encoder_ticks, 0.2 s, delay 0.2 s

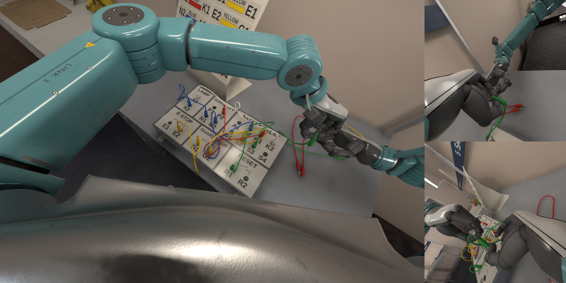R joints -30 73 9 110 156 -48 1, 337 -262 993, -24 97 -3, 90 22 -37, 9, tips 18 30 106, 18 64 108, 7 43 74. L joints 95 -7 -94 84 91 -43 22, 339 -236 1016, -27 -14 -95, -28 96 -6, 0, tips 17 -39 106, 18 -57 108, 6 -45 63. Torso joints 320. Base. Camera 125 9 1354, 44 6 -90, 14 -99 0
1706,2880,2147,3305,3817,1497,2055,9,18,30,106,18,64,108,7,43,74,3129,1965,983,3009,3083,1561,2302,0,17,-39,106,18,-57,108,6,-45,63,320,0,0,2048

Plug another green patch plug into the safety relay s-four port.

1625,2824,2306,3307,3652,1498,2120,9,18,30,106,17,64,108,7,44,74,3092,2027,980,3127,2931,1508,2300,0,19,-49,100,20,-47,102,6,-45,63,320,0,0,2048
